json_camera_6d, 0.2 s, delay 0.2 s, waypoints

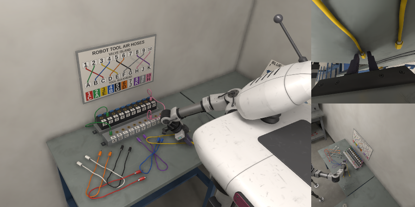R 193 215 1421, 60 64 47, 1 -60 80, 24. Base. Camera 1025, 6 -80 -60
{"arm": {"position": [0.193, 0.215, 1.421], "rotation": [-0.797, 0.479, 0.368, 0.009, -0.600, 0.800], "gripper": 0.024}, "base": [0.000, 0.000, 0.000]}

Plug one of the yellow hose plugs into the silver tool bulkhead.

{"arm": {"position": [0.192, 0.216, 1.421], "rotation": [-0.799, 0.474, 0.370, 0.013, -0.601, 0.799], "gripper": 0.024}, "base": [0.000, 0.000, 0.000]}
